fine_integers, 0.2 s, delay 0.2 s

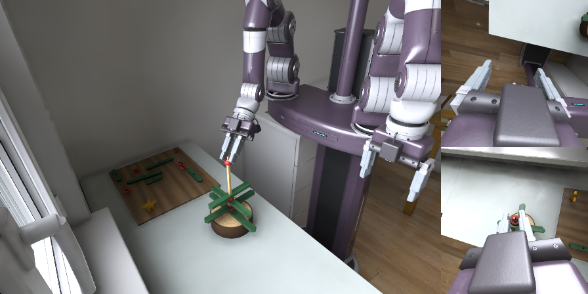R 434 -42 1053, 67 26 -70, 36 -93 0, 21. L 282 347 1120, 0 0 -100, 0 -100 0, 94. Base. Camera 842 544 1529, -47 -71 -52, -81 58 -6
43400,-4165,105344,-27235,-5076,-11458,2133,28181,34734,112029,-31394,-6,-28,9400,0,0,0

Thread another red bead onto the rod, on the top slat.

43318,-4196,98516,-27266,-5089,-11371,1372,28188,34723,112018,-31388,-6,-19,9400,3,19,-1
